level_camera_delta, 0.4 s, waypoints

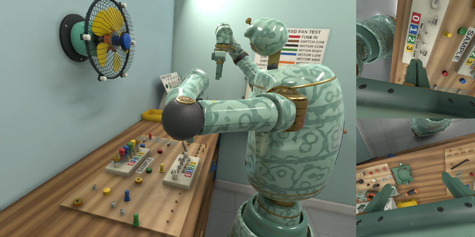R 213 104 1106, 0 100 0, -26 0 -96, 110. L 62 301 726, -1 100 1, -97 -1 26, 2. Base. Camera 426, 2 30 96, 100 -6 0

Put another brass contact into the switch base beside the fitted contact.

R500500500500500500500 L484526435499501500498 B500500500
